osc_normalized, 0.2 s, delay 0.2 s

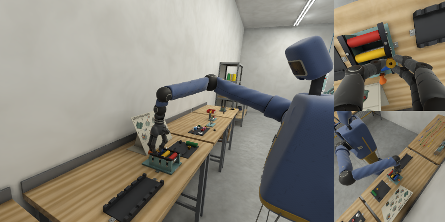R 746 140 982, 0 1 -100, 18 98 1, 14, tips 0 -19 175, 15 20 178, -15 17 177. Base. Camera 124 909 1455, 58 -79 -21, -80 -60 5

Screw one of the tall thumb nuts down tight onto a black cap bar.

[-0.003, 0.002, -0.001, 0.002, -0.002, -0.507, 0.99, 0.000, 0.000, 0.000, 0.000, 0.000, 0.000, 0.000, 0.000, 0.000, 0.000, 0.000, 0.000]
